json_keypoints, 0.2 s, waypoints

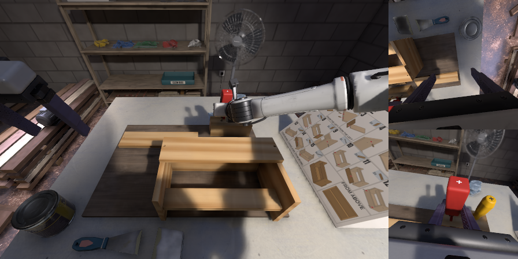R 702 -133 145, 83 1 -56, 0 -100 -1, 42. L 411 325 289, 26 0 -97, 1 100 0, 112. Base. Head 0 43. Camera 153 0 530, 73 0 -68, 0 -100 0
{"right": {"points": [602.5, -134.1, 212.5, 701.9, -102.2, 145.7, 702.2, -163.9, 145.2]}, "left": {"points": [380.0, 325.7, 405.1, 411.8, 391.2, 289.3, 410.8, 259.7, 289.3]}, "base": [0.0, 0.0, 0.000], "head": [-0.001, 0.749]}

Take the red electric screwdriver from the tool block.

{"right": {"points": [603.6, -134.3, 212.0, 702.9, -107.6, 144.9, 703.1, -159.7, 144.7]}, "left": {"points": [381.3, 325.1, 404.4, 413.2, 390.5, 288.5, 411.7, 259.0, 288.6]}, "base": [0.1, 0.0, 0.000], "head": [0.002, 0.749]}
